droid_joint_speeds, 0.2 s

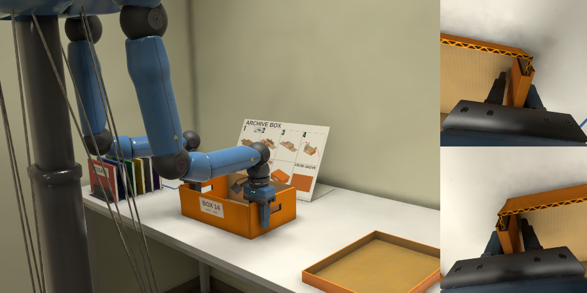R joints -6 2 87 0 -89 -4, 443 -181 44, 0 0 -100, -16 99 0, 32. L joints -12 -5 94 0 -90 22, 397 147 44, 0 0 -100, -16 99 0, 32. Torso joints 786. Base. Camera -443 -1287 617, 55 81 -22, 82 -57 -5

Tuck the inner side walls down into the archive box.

[0.00, -0.02, 0.10, 0.00, -0.07, 0.00, 0.66, -0.01, -0.02, 0.09, 0.00, -0.06, 0.01, 0.66, 0.002, -0.002, 0.000, 0.00]
